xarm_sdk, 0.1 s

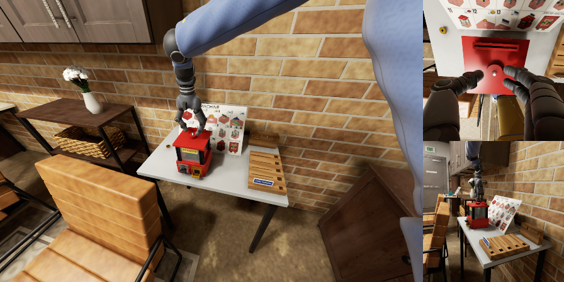R 710 134 218, 1 -1 -100, -17 -98 1, 41, tips 0 -32 176, 15 30 178, -15 32 178. Base. Head 4 37. Camera 136 -4 585, 80 6 -60, 7 -100 -1
arm.set_servo_cartesian([710.3, 134.2, 217.7, 179.5, -0.8, -10.0])
arm.set_gripper_position(228)
arm.move_thumb(0.0, -32.0, 175.9)
arm.move_index(15.2, 30.4, 178.0)
arm.move_middle(-15.2, 32.1, 177.9)
base.move(0.0, 0.0, 0.0)
head.move(4.0, 37.1)

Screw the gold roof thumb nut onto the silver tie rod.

arm.set_servo_cartesian([709.9, 135.0, 256.8, 179.4, -0.8, -10.0])
arm.set_gripper_position(231)
arm.move_thumb(0.0, -32.4, 175.9)
arm.move_index(15.2, 31.1, 178.0)
arm.move_middle(-15.2, 31.8, 178.0)
